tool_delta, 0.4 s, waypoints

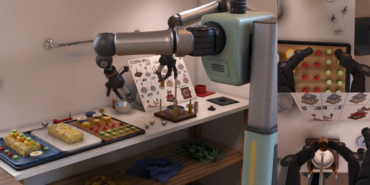R 128 560 2387, -18 97 18, 72 0 70, 13, tips 0 -17 144, 23 79 144, 0 14 146, -23 79 144. L -69 592 2104, 38 86 34, 63 3 -77, 43, tips 0 32 145, 23 -102 129, 0 -30 146, -23 -103 129. Base. Camera 748, 0 26 97, 100 0 0

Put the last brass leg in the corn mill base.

R462472458490500537487t500512495i500500500m500482492r500500500 L500500500500500500501t500500500i500500500m500500500r500500500 B500500500
